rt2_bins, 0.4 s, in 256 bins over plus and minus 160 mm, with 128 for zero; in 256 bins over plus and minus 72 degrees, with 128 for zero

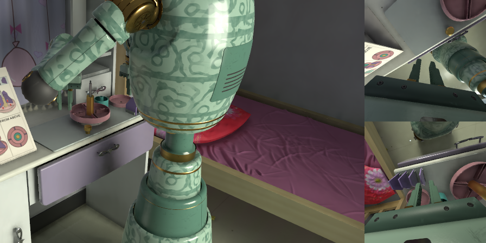R 372 -176 115, 1 0 -100, 2 100 0, 20. L 361 187 158, -1 0 -100, -72 -69 1, 22. Base. Camera -647 1036 752, 48 -77 -43, -82 -57 11

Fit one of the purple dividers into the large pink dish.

0 129 121 127 128 128 128 215 128 128 128 128 128 128 204 128 128 128
